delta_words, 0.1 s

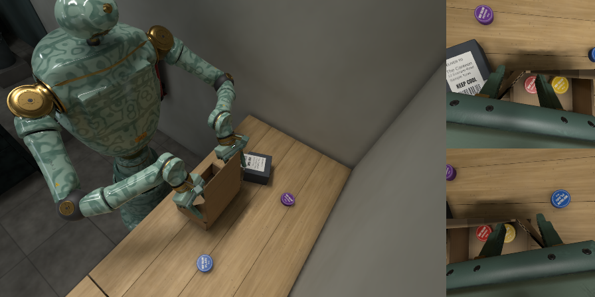R -34 802 361, 49 84 -23, -43 0 -90, 54. L 91 804 529, 36 84 -41, -75 -1 -67, 53. Base. Camera 977, 3 79 61, 100 -4 0

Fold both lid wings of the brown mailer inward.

R left 5 down 1 away 6 cw 9 close 31 L left 6 down 1 away 4 ccw 9 close 30 B500500500
